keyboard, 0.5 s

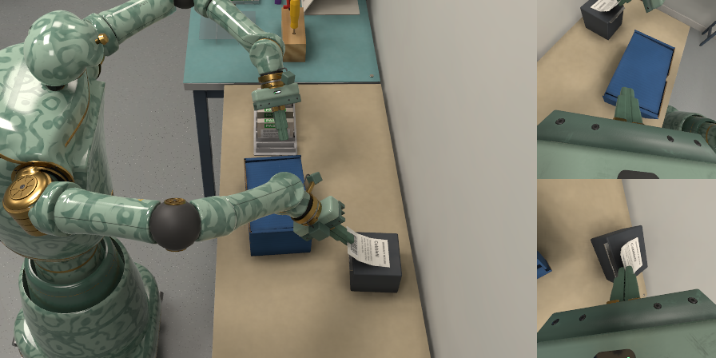R 179 1251 919, 70 71 -4, 71 -70 -3, 0. L 39 1207 1200, 19 71 -68, -96 -1 -28, 0. Base. Camera 1375, 0 75 66, 100 0 0

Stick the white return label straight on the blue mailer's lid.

R> a29 r81 w25 q1 x1
